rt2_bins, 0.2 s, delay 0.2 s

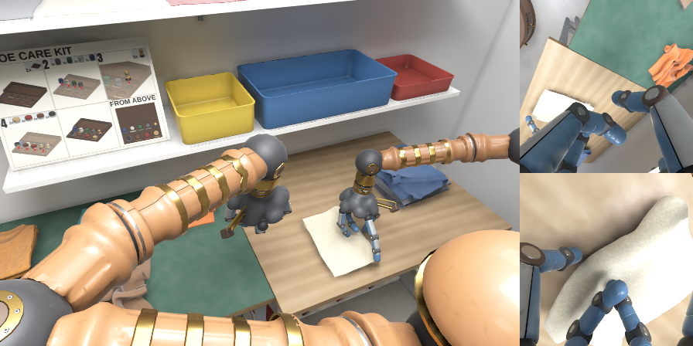R 627 -61 28, -9 7 -99, 0 100 7, 52, tips 0 -60 179, 139 0 161, 1 12 179, 20 0 142. L 548 318 307, 33 -7 -94, 18 98 -1, 40, tips 0 25 179, -21 0 142, 0 -35 179, -140 0 161. Base. Camera 19 506 920, 72 -27 -64, -35 -94 1

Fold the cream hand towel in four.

0 128 128 128 134 128 128 187 128 128 128 128 128 128 128 128 128 128 128 128 128 128 128 128 128 128 203 128 128 128 128 128 128 128 128 128 128 128 128 128 128 128
